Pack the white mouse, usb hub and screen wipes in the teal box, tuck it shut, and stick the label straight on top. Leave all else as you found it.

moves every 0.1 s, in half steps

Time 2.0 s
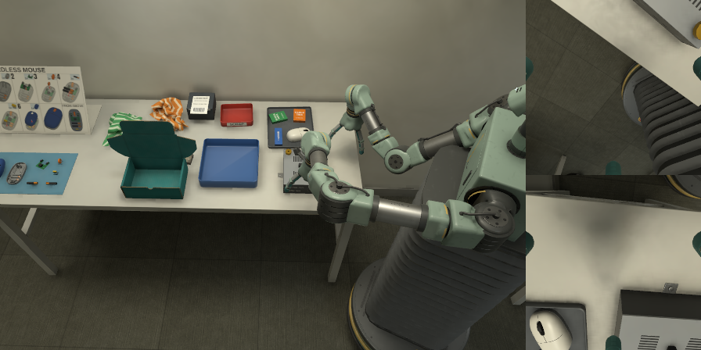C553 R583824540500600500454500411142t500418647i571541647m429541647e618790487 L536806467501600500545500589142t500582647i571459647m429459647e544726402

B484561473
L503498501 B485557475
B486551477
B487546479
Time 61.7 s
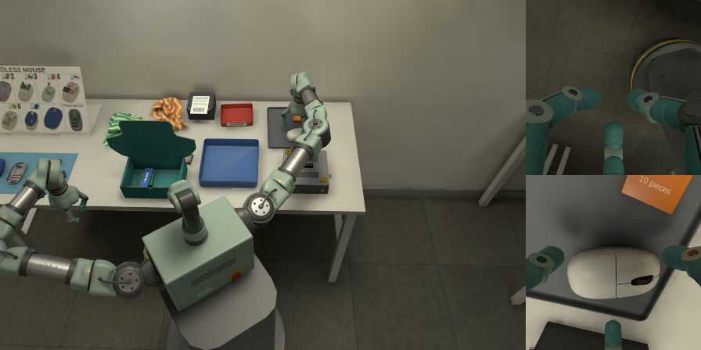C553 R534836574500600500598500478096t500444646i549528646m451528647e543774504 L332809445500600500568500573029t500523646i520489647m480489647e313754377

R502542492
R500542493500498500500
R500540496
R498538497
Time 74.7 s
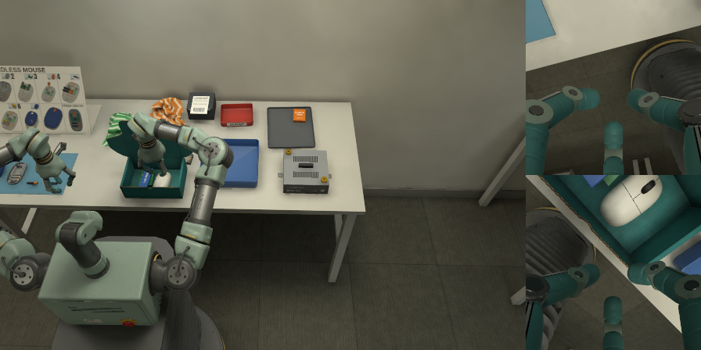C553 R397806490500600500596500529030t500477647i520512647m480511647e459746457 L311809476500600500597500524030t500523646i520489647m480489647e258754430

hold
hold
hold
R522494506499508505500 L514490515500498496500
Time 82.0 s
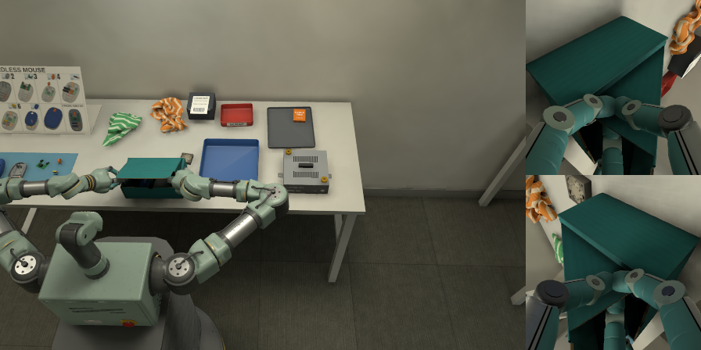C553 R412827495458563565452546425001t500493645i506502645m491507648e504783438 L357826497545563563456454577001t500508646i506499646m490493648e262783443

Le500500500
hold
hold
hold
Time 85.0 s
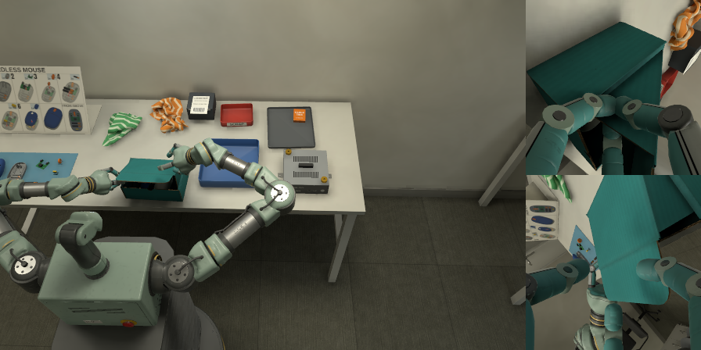C553 R408794490430565529501542409050t500467647i528516646m472516647e506765432 L357827497545562564459451577003t500509646i507499645m490493648e262783443

R363460489493444504500t500495500i505503500m495503500 L500496493t500506501i506493502m497499499
R363492473495450503500 L496486477t500509501i510491502m493496500
R381512464497460502500t500496500i505503500m496503500 L489476458i510491502m495497500
R417530459t500497500i504503500m497502500 L479466445498500501500t500507500i513490501m494497500
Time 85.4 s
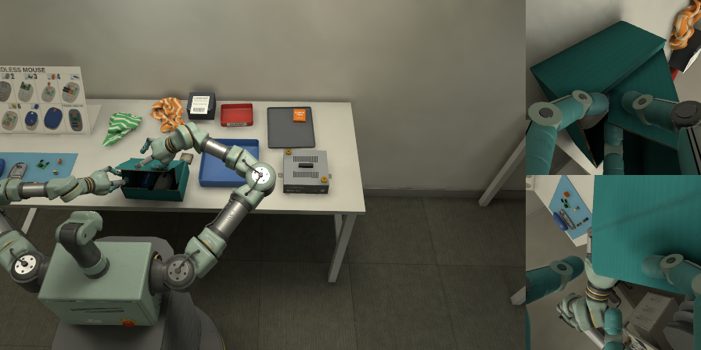C553 R388790487424565507525539411060t500462647i533518646m467519647e492764447 L356826495545562564459451577020t500519647i514492646m484491646e261783442

R451536461499486503500t500495500i506504500m496502500 L459462443496504505500i512492501m496498500
R476534468i505504500 L422458456490510511500t500505500i505498500m496497500e442456423
R490528476t500495500i506505500m495502500 L402450484484516516500t500506500i502500500m495497500
R493522481500500500500i506505500m496502500 L419434539479520520500
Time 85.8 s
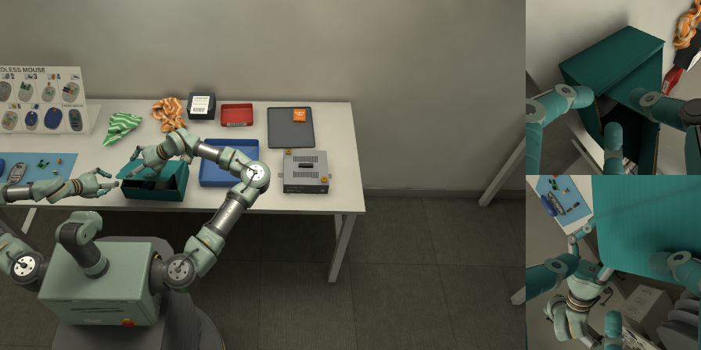C553 R381795482423564502530539413071t500457647i539521646m463521647e489766449 L347820488544567559464453580036t500525647i524486647m479488646e254777433

R494520485t500495500i507506500m495503500 L456418589477522521500t500505500i502499500m495497500
R495522487 L497410628476522519500i502499500
R497522488t500495500i507506500m496503500 L534414643476524519500t500505500i504498500m495497500
R498524485m497502500 L568438641477524521500
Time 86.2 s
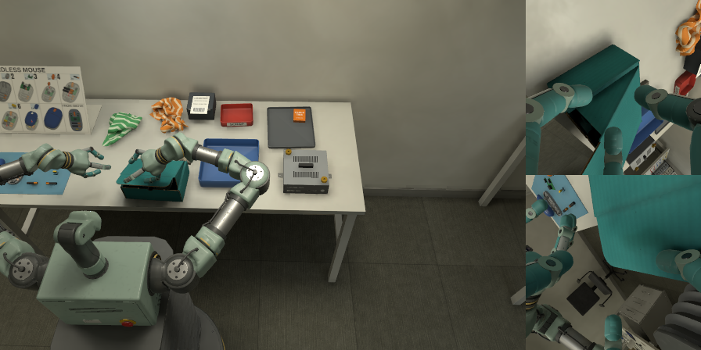C553 R380799480424564502530538413082t500451647i543526646m458524647e489767450 L342809503543578545478460589045t500531647i526485647m474485646e259766437

R497522483t500495500i508505500m495503500 L596468634477524521500
R497524483 L617502619480522521500
R496524486t500495500i508505500m495503500 L631530606480520521500
R496524486 L634544592482520520500
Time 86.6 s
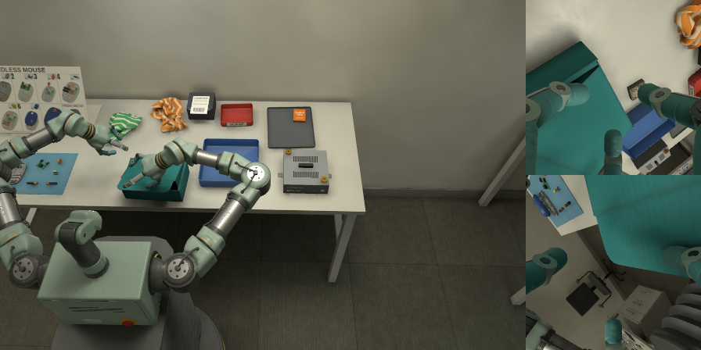C553 R379803478423564502530539413094t500446647i549529647m453527647e489769450 L357807522539587530493471595050t500533647i528484647m471483646e284760456

R496522489t500496500i507504500m497502500 L632550584482518517500
R496522489t500497500i507504499m497502500 L620554573486516515500
R494522490i505503499m499501500 L610558563488514514500
R494524490t500496500i507504499m496502500 L591566543492510510500
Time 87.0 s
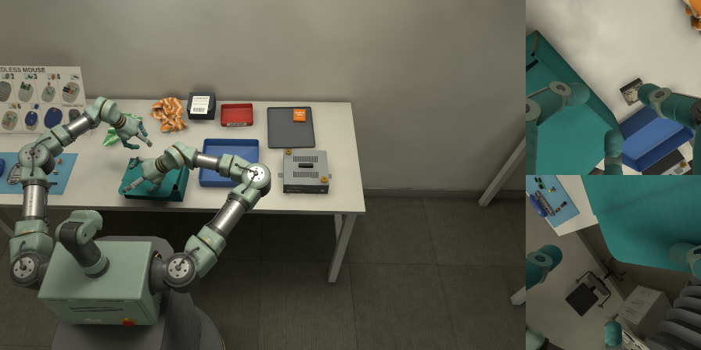C553 R379807477423564502530538413102t500442647i553531646m450529647e489771450 L377816535533593517505480598050t500533647i528484647m471483646e315763467

R492524491t500499500i505503499m499500500 L571574525495506508500
R492524491t500495500i508505499m495503500 L551580507
R490522492t500498500i505503500m499501500e498508504 L535578496
R491522493t500495500i507505499m495503500 L522566487
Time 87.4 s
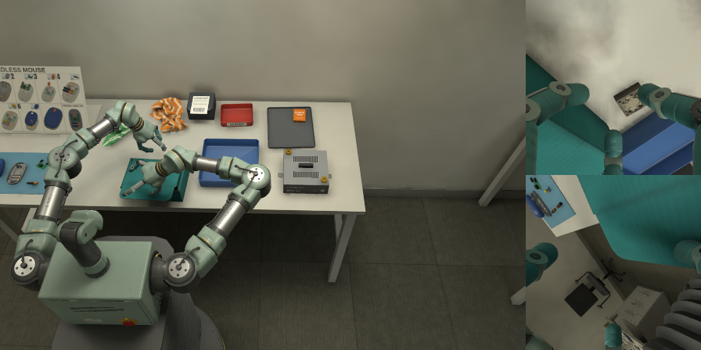C553 R378810476423564502530539413111t500438647i558533646m447531647e489772450 L387828538530594514508483598050t500533647i528484647m471483646e330771470

R494520494i506504499 L512548481
R495516496i504503499 L505528481
R497510495
Ri501501500
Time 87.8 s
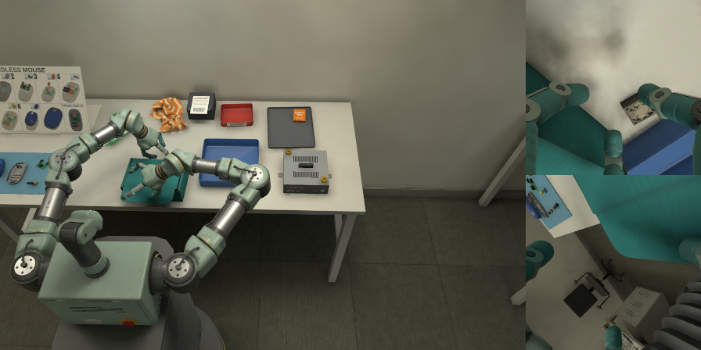C553 R378813475423564502530539413118t500435647i561535646m443533647e489773451 L388835536530594514508483598050t500533647i528484647m471483646e328774470

R498500497
Ri499500500
hold
Ri498500501
hold
Ri498499501
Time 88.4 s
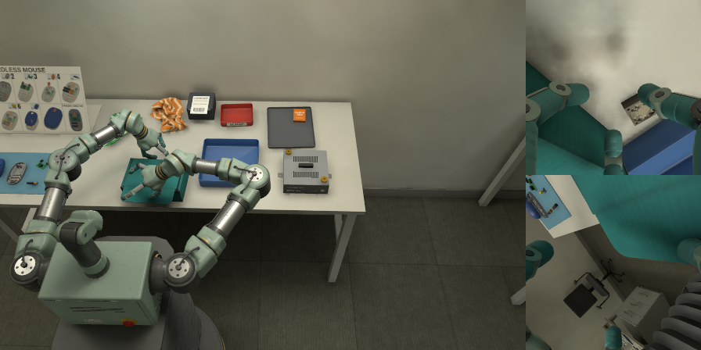C553 R378814475423564502530538413117t500435647i559535647m443533647e489773451 L388835536530594514508482598050t500533647i528484647m471483646e328775470

R497496499i498499500
Ri498499500
Ri499499500
hold
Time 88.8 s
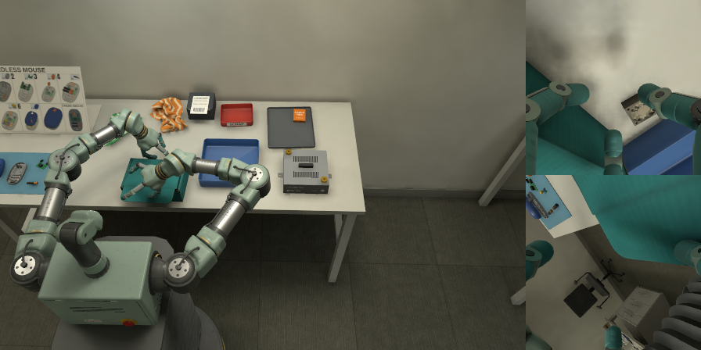C553 R377814475423564502530538413115t500435647i557533647m443533647e489773451 L388835536530594514508482598050t500533647i528484647m471483646e328775470

hold
R498512501500506500500 L504498491500504500500
R500524504500510500500 L512498486500506500500
R502538511500510500500 L518498480500510500500
R502542515500508500500 L518498480500510500500
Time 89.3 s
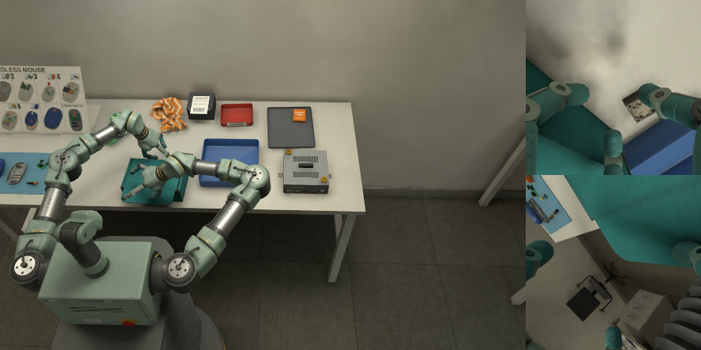C553 R378816476424564505527538412114t500435647i555533647m443533647e489774451 L390835534530594513511483598050t500533647i528484647m471483646e328774470

R500542516 L514498485
R501538513
R495530496i507500499
R495522475i510501499
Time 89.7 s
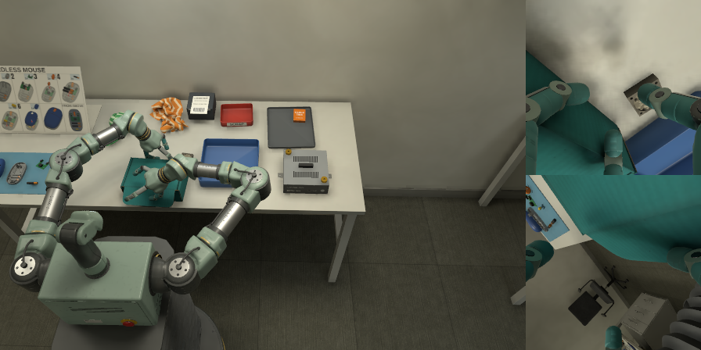C553 R378822478424565506525538411111t500435647i549532647m443533647e489777451 L392835533531594513514483597050t500533647i529484647m471483646e329774470

R492518456i512501499
R492520447i513503499
R493530453i513505498
R496536465i513507498
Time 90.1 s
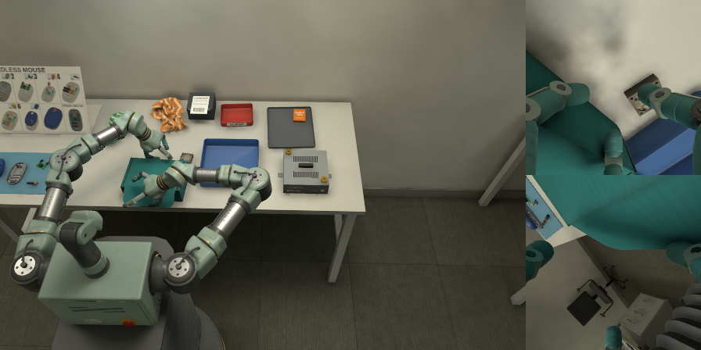C553 R377824472424565506525539411112t500435647i554528647m443533647e490777451 L392835533531594512514483598050t500533647i529484647m471484646e329774470

R497532479i512507498 Li500499500m501500501
hold
Ri505502499
R498502497i501500500
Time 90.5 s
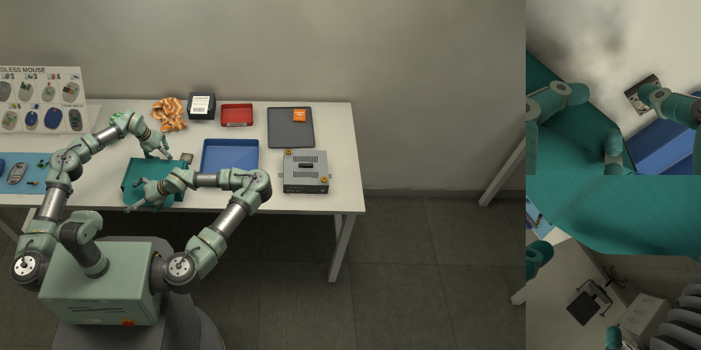C553 R377828470424564506525538411120t500435647i563536646m443533647e490780451 L392835533531594512514483598050t500533647i529484647m472484647e329774470

Ri499499500 Li499498500
Ri498497500 Lm500500499
Ri498497500
R498496504i498496501
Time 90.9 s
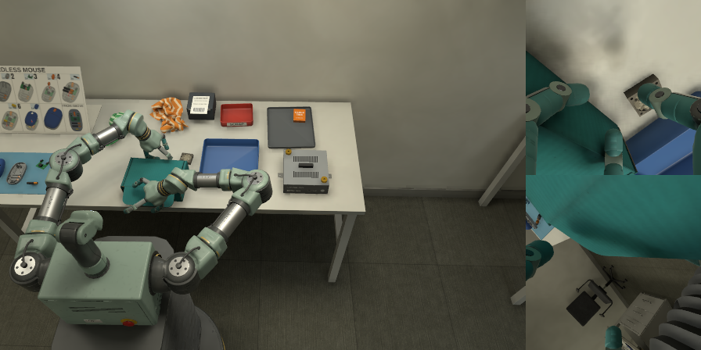C553 R377829470424564506525538411118t500435647i560535646m443533647e490780451 L392835533531594512514483598049t500533647i528484647m472484646e329774470

R498494515503500501500i498496501e495494503
R498488527507500500500i498496501
R496478537512500500500i498496501 Li500498500
R499466540516500500500i498493501
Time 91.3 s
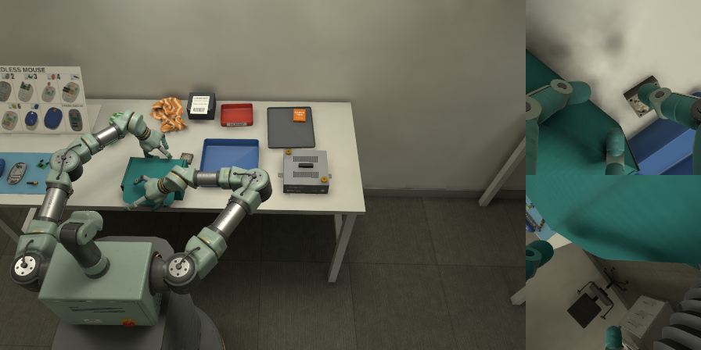C553 R378828473424564508524539411118t500435647i557539646m443533647e489779451 L391835533531594513514482597048t500533647i530486646m472487646e329775470

R500456542521498499500i498492501 Lm499496501
R500448539525496499500i500489501 Li498494500
R499446533528496497500i499491501 Lm499494501
R498448532527496498500i500491501 Li497494500m498494501
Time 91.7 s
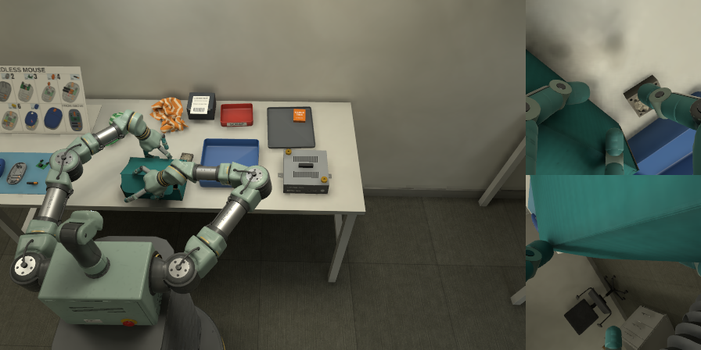C553 R378821479425564515524549416115t500435647i556534646m443533647e489775451 L391835533531594512514483597049t500533647i529484647m473485646e329775470

R499458533520498498500i500492501
R499470538 Li498495500
R500482542503498501500i501494500 Li498496500
R499492540497498495500
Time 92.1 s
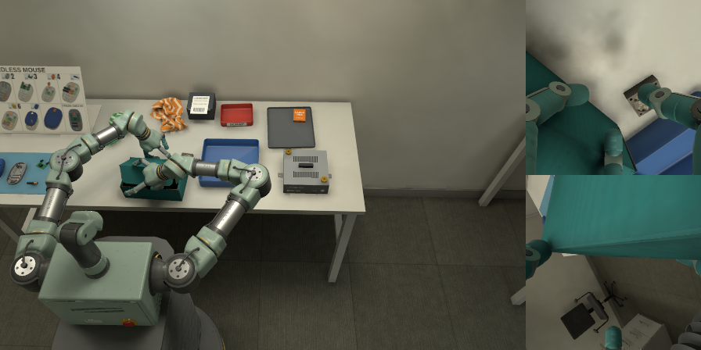C553 R378816485425563519525554419116t500432646i556532647m443533647e489772451 L391835533531594513514482597049t500533647i528483647m472484647e329775470

R493502535489500486500i501494500
R485506525485502474500t500503500
R478506518479502466500t500504500i501496500
R476508514478502459500 Li499498500
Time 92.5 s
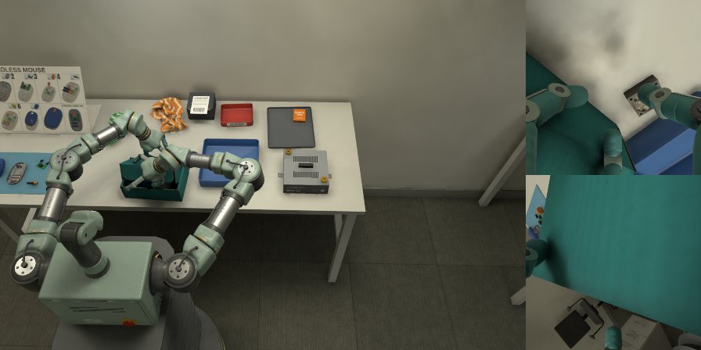C553 R377817489433573515529544415117t500432646i557531646m443533647e483769454 L392835533531594512514483597050t500533647i527482647m472483647e329775470

R476512510481502456500t500505501 Li500499500
R475516505484502454500t500506501i501497500
R476516503489502451500i501498500
R478518499491502450500t500505501 Li500499500
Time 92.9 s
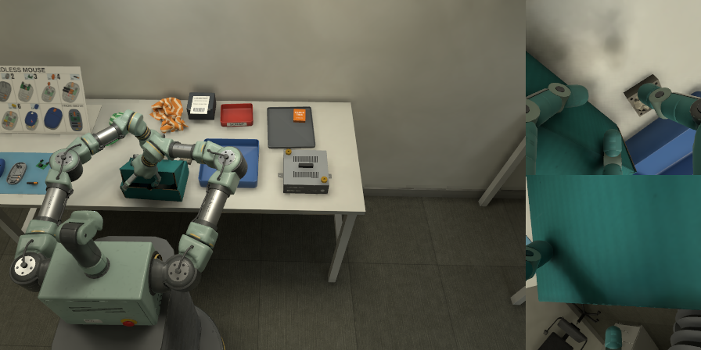C553 R374820490452587509536529411114t500435646i557531647m443533647e469760459 L392835533531594512514483598050t500533647i528482647m472483647e329774470

R482518497494502450500 Li500500501
R483518494495500452500i501498500
R485518490494500455500t500502501e391456509 Li501500500m498499500
R486520488493500457500t500501501
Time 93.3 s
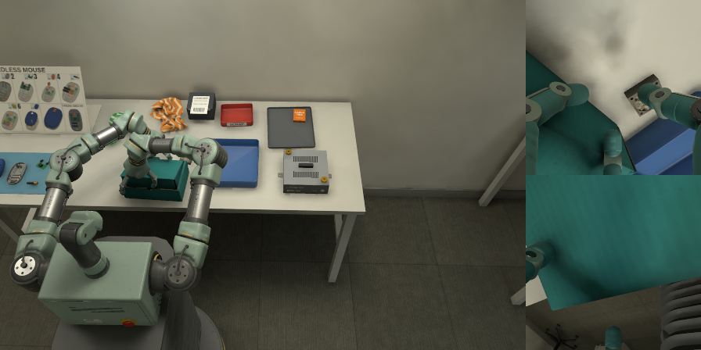C553 R373823489474596506540517410114t500436647i555534647m443533647e453751461 L392835533531594512514483598050t500533647i528483647m471483647e329774470

R486522485493500460500
R487524482492498463500
R488524479491496466500t500501500i503495500 Li500499500
R490522480490496468500t500501500 L496492500t500499500i498501500m501500500
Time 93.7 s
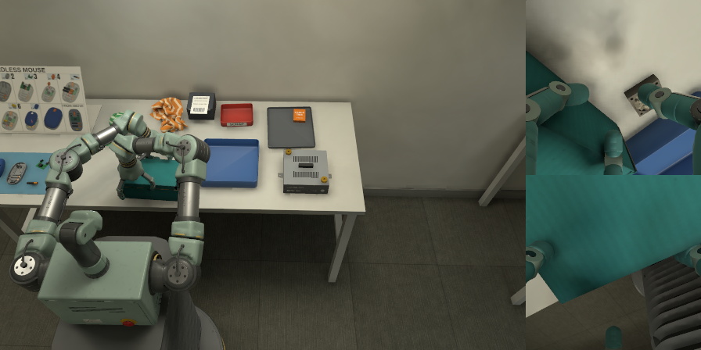C553 R372827487493600503541506409115t500435647i557532647m443533647e440747461 L392835533531594512514483598051t500533647i528484647m471483647e329774470

R492520484492498475500t500501500 L491476508t500494499i493504498m507504498
R496510489493498481500 L476454514t500491497i488507496m512507496
R498486492i500501500 L456426512t500487496i484509494m517510494
R499460494t500509500i492499500m505497499 L443416506t500500501i501499502m499499502
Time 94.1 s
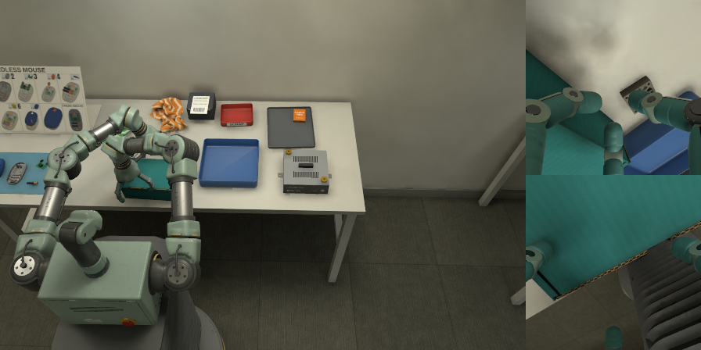C553 R371828486503600500542499409114t500436647i558530647m443533647e432747460 L388828535531594512514483598023t500522644i515491643m484491642e329772470

R500442496t500512500i488497500m509495500 L442418500t500501503i502499504m498499504
R500442496i489496500m509494500 L456436496t500501503i502499504m498499504
Rt500506500i489495500m510494500 L472458496t500497501i497502501m502502501
R502478499i489494500m510494500 Lt500495500i495503500m505503500
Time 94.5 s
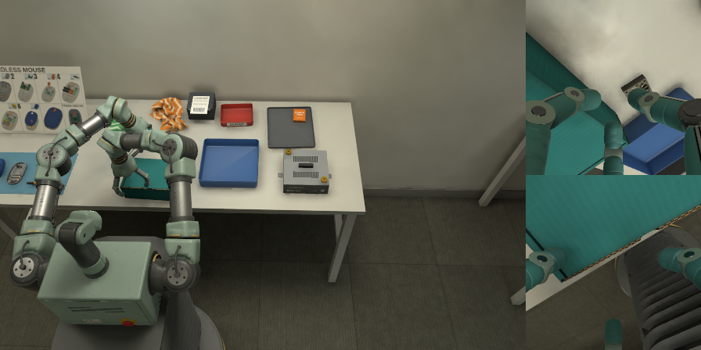C553 R371820485503600500542499409088t500447647i544525647m455526647e431742458 L381819535531594513514483598027t500523647i518490647m481489647e324766469

Rt500504500i489494500m510494500 Lt500494500i495503500m505503500
Rt500506500i490494500m510494500 Lt500495500i495503500m505503500
Rt500509500i490494500m510494500 Lt500495500i495503500m505503500
Rt500512500i490494500m511494500 Lt500495500i495503500m505503500
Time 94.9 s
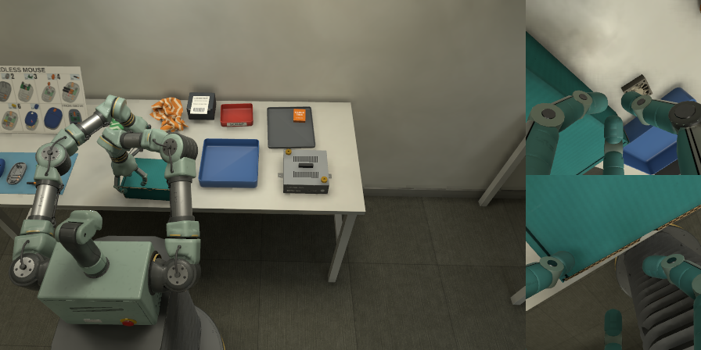C553 R371820486503600500542498409063t500455647i531518647m467519647e431742458 L380819535531594512514483598014t500516647i512493647m487493647e323765469

Rt500512500i489494500m511494500 Lt500495500i495503500m505503500
Rt500512500i495498500m510494500 Lt500495500i494503500m505503500
R505498497t500513500i495497500m505497500 Lt500495499i494503499m506503499
Rt500502499i497498499m503498499 L502498496t500495500i495503499m506503499
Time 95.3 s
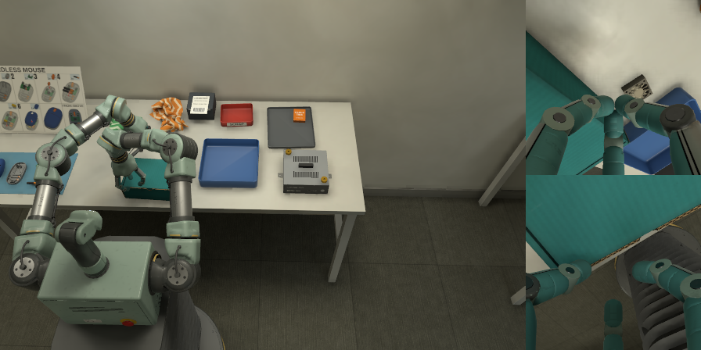C553 R371820486503600500542498409039t500471647i523514647m477513647e431742458 L380818535531594512514483598001t500510646i506496647m492496647e323765469

Rt500505498i490494497m509495497 Lt500495500
Rt500502500i499499500m502499500 Lt500495500
Rt500507499i495497498m506497498 Lt500496498i494504497m506503497
R501498497t500510497i491495496m510494495 Lt500495497i492505496m508504496
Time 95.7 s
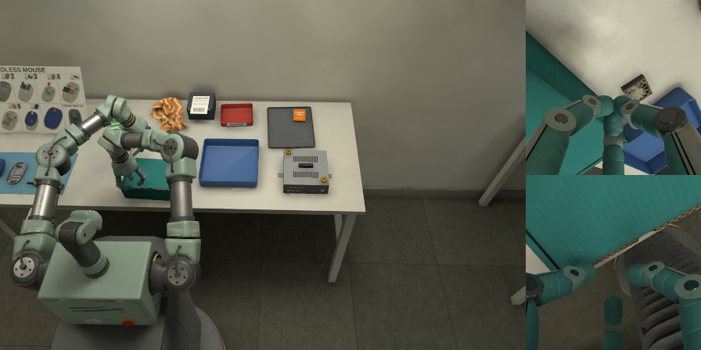C553 R371820486503600500542498409027t500475646i517510645m483510645e432742458 L381819535531594512514483598000t500508647i506496648m493496648e323765469

Rt500499501i502501501m498501501
Rt500498502i506504503m493504503 Li493504496
B505503493
Ri504502501 B515508480
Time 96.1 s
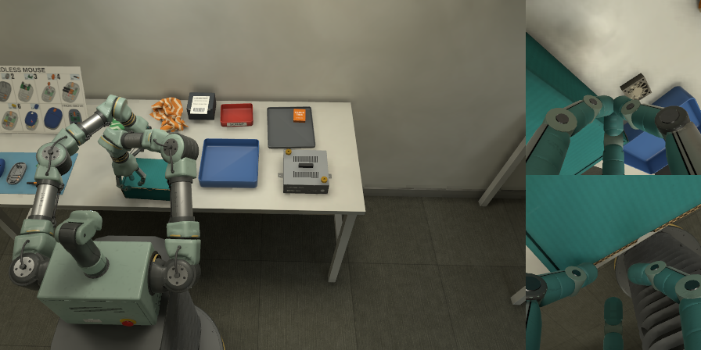C553 R372819486503600500541499409033t500475647i521512647m479512647e432742458 L382818536531594512515482597000t500508647i506497648m494496648e324765469

Lt500496498m507504496 B527514464
Li494504496 B537518451
Lm506504496 B545521442
B548523438
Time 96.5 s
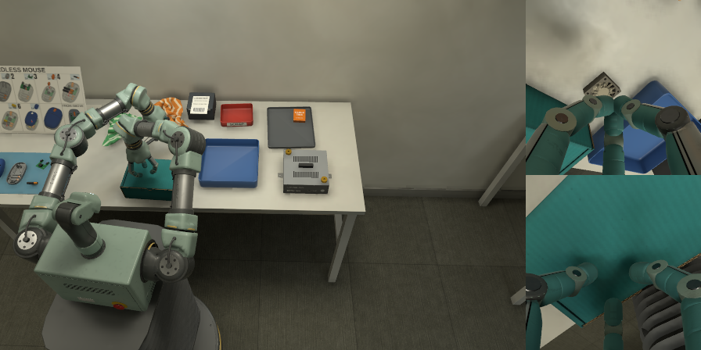C553 R382820504503600499528498404034t500475647i522512647m478513647e437742466 L399819551532594507529483594000t500508647i506497648m494497647e332766490

B546522439
B541520445
B534516455
B523512469
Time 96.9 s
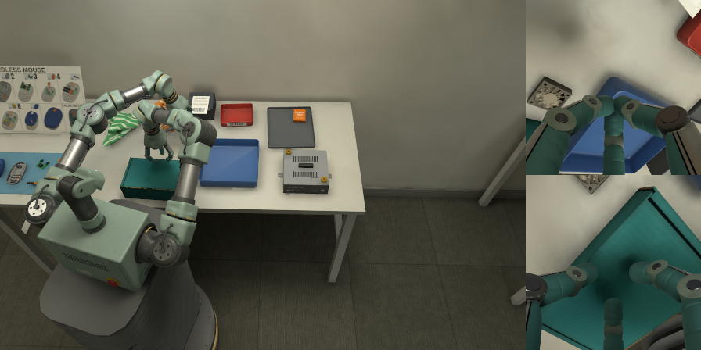C553 R395820519503600499513498401034t500475647i522512647m478513647e444742473 L419819563533594502543483589000t500508647i506497648m493497647e343765515

B511506485
hold
hold
Li495504497
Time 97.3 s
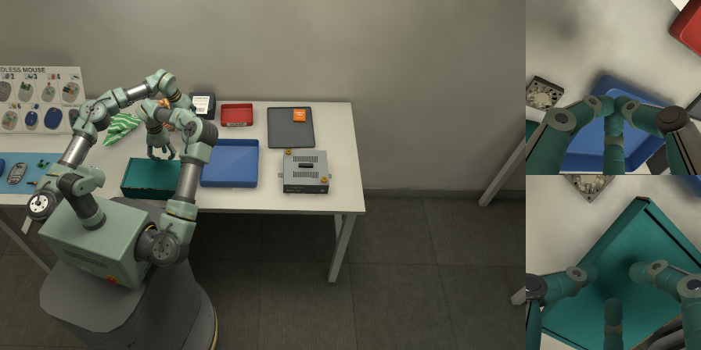C553 R396819519503600499512499401034t500475647i522512647m478513647e446741474 L421818563533594503544482588000t500508647i506497648m493497647e345764518

hold
Lt500496498m505504497
hold
hold
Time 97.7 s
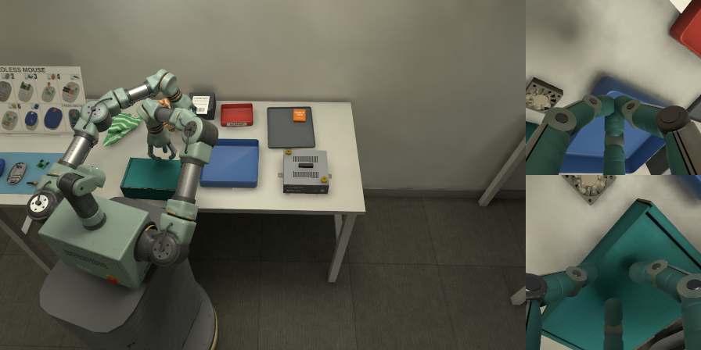C553 R397820520503600498512498401034t500475647i522512647m478513647e445742474 L421819564533594502544483588000t500508647i506497648m493497647e346765518

hold
hold
hold
Lm505503497
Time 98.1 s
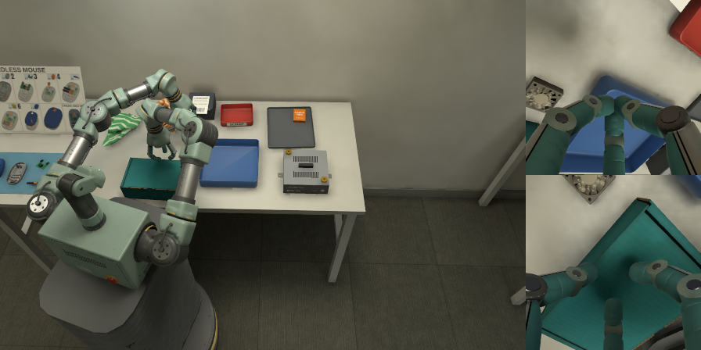C553 R397820519503600499512498401034t500475647i522512647m478513647e445742474 L421818564533594502544483588000t500508647i506497648m493497647e346765518

Li495503497
Lt500496498
hold
L482494497
L459490497501500497500
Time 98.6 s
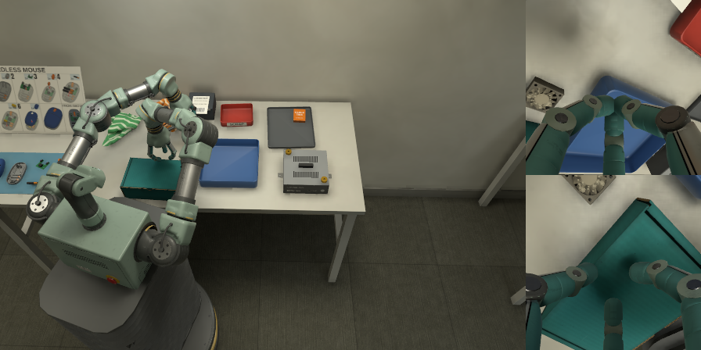C553 R397820519503600499512498401034t500475647i522512647m478513647e445742474 L420818564533594502544483588000t500508647i506497648m493497647e345765518

R507498512505494497500 L419486502500502493500
R513500530513486495500 L385480503500502488500t500497498
R525504562525474487500 L356476504499502487500
R535508591536464483500 L340474505499502487500
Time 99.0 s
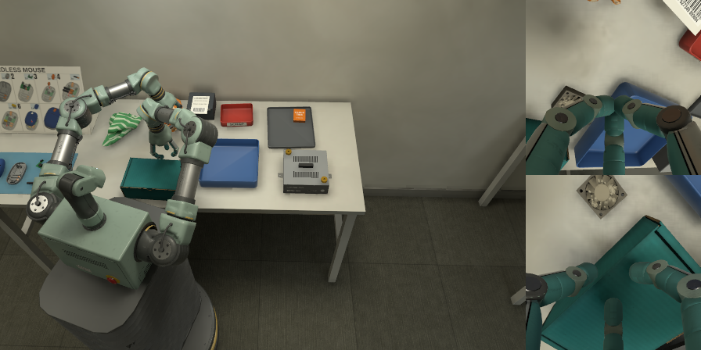C553 R399820525506600506520505402034t500475647i522512647m478513647e445742474 L404816565538592502543480588000t500509647i506497647m493497647e327764521

R547510614543454479500 L334472503499502487500
R554512626548448476500 L333472504498504485500t500496498
R558512633552444474500 L335472505498504485500
R561514634554444473500 L340474505499504487500
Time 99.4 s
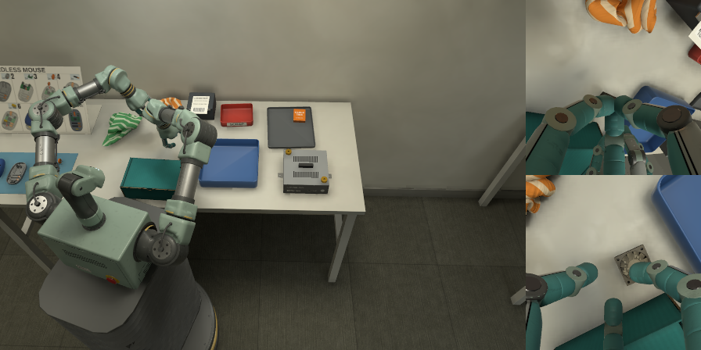C553 R407823546513594533546524415034t500475647i522512647m478513647e445744476 L378812566546589501543477587000t500509647i506497647m493497647e301764519

R562512635555444474500 L362476503500502488500
R562514635555442474500 L391480500499502491500
R564514634553444475500 L429486498
R562514631553446475500
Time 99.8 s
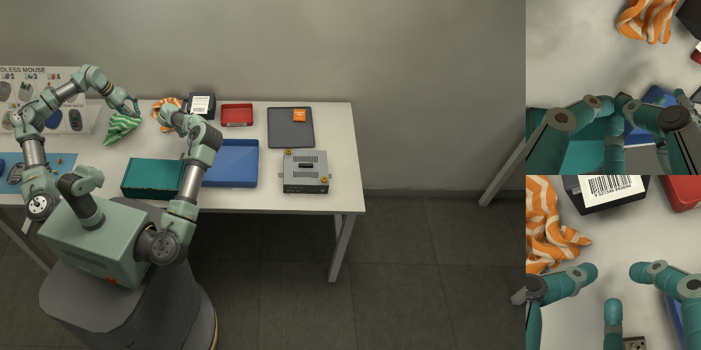C553 R416825568510579561572536441034t500475647i522512647m478513647e449751478 L362809566550587501543475587000t500509647i506497647m493497647e285766514

R555512612545454478500
R543510588536462483500 L496496498500500500500
R529506557525474487500
hold
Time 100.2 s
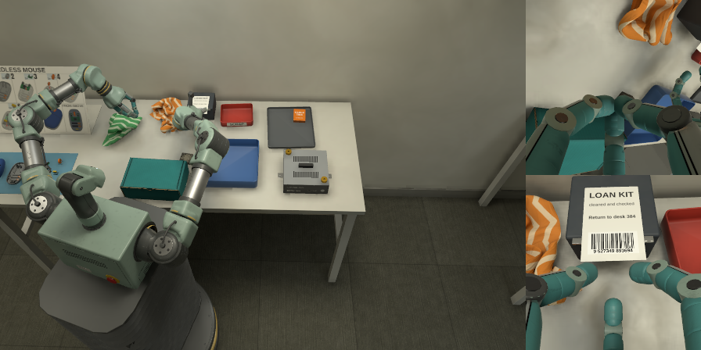C553 R422826582503566575585538463034t500475647i522512647m478513647e453761480 L361809567550587500543475587000t500509647i506497647m493497647e284766514

hold
Li496503497
hold
hold
hold
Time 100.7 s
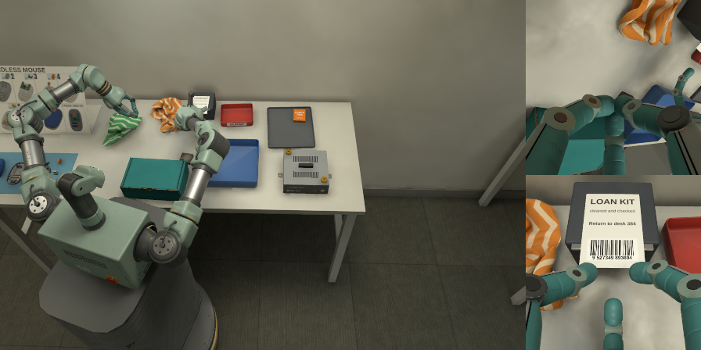C553 R422826583503564577586538465034t500475647i522512647m478513647e453762480 L360809567550587500543475587000t500509647i506497647m493497647e284766514

hold
L503496498
hold
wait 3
R501506509
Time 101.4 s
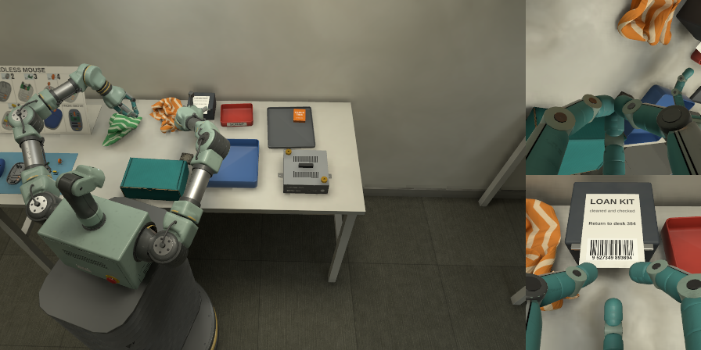C553 R422826583503564577586538465034t500475647i522512647m478513647e453762480 L361809567550587500543475587000t500509647i506497647m493497647e284766514

R500516523t500505500i496498500m504498500
R501524537m505497500
R501526544t500506500i496498500m505497500
R502522543t500505500i496498500m505497500
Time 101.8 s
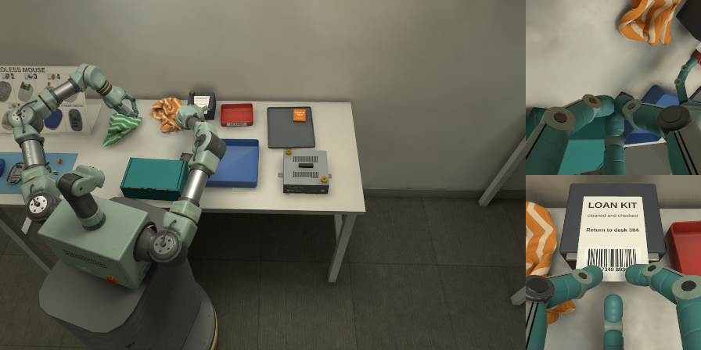C553 R422830589503565576586538465024t500481647i518510647m483510647e450767482 L361809567550587500543475587000t500509647i506497647m493497647e284766514

R501514537t500505500i496498500m505497500
R502506522t500505500i496498500m505497500
Rt500505500i496497500m505497500
R501498502t500505500i496497500m505497500
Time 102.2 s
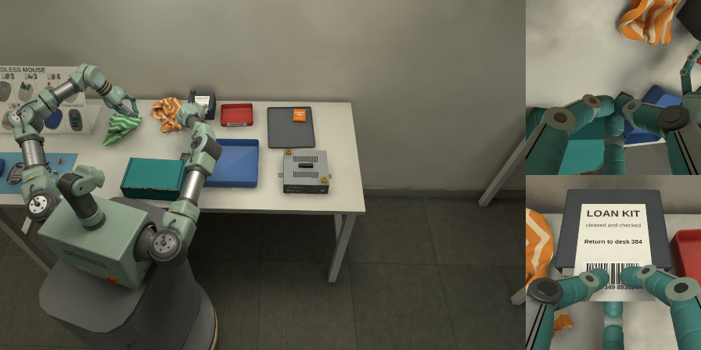C553 R422831593502564577586538465013t500487647i513507647m487508648e445773484 L361809567550587500543475587000t500509647i506497647m493497647e284766514

Rt500506500i495497500m506497499
Rt500507499i495498500m507496499
Rt500507499i495498500m502499498
R502502496500502500500i495497500m502498498
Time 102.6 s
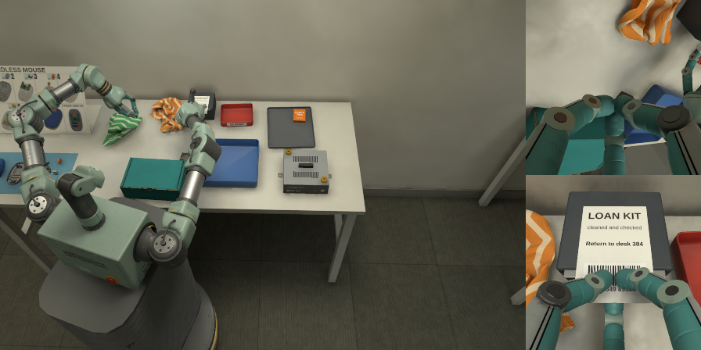C553 R422831593502564577586538466007t500491648i509505647m487508649e445773484 L361809567550587500543475587000t500509647i506497647m493497647e284766514

R504502495i494497500
Rt500505497i496498497m508495496
Rt500508496i492497495m512492494
R501500495t500511494i489495492m517491491
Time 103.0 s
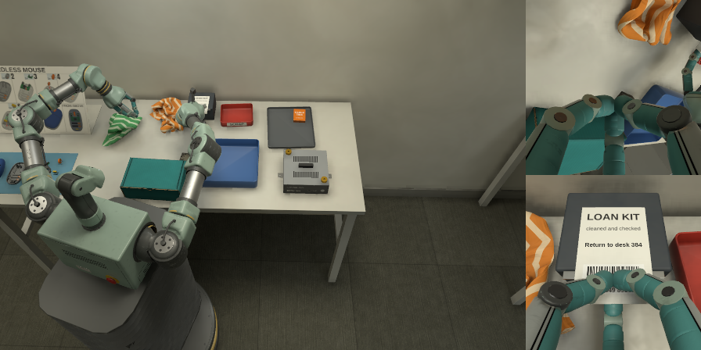C553 R422831594503564577585539465004t500492648i507503647m488507648e445773484 L361809567550587500543475587000t500509647i506497647m493497647e284766514

R502488492i489495493
R502476492
R501462490
R501448486m512493493
